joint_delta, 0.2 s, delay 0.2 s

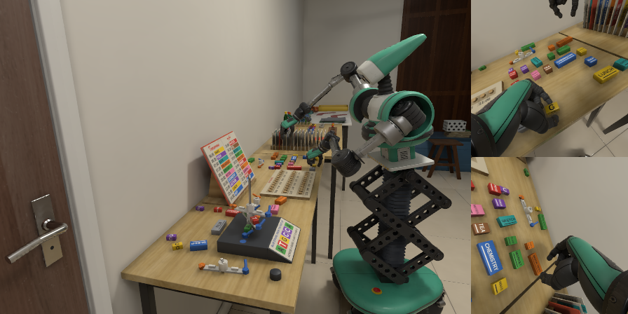R joints 7 131 -31 115 -91 9 -171, 463 -492 136, 11 -32 -94, 95 30 1, 16, tips 15 25 124, 16 69 125, 6 43 74, -10 40 66, -21 39 59. L joints 57 -1 -87 102 18 -72 83, 320 -258 18, -14 -34 -93, -92 40 0, 15, tips 16 -25 124, 16 -66 125, 6 -44 74, -10 -40 65, -21 -39 59. Torso joints 212. Base. Camera 647 1451 519, 7 -97 -25, -100 -7 -4

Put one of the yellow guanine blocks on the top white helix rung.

R500500500500500500500501t500500500i500499500m500500500r500500500l499500500 L500500500501499500500502t500500500i499497500m500500501r500500501l501500500 B500500500
